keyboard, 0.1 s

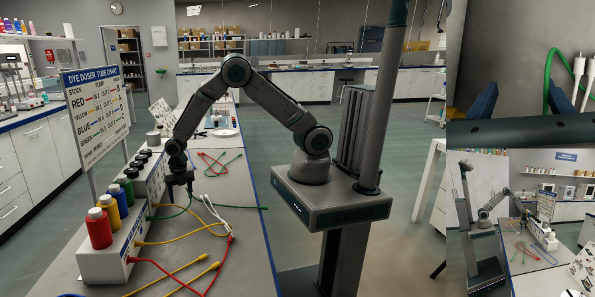R -186 556 924, 0 100 0, 91 0 41, 64. Base. Camera 599, -1 35 94, 100 3 0

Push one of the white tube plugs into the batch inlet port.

> d5 f7 e5
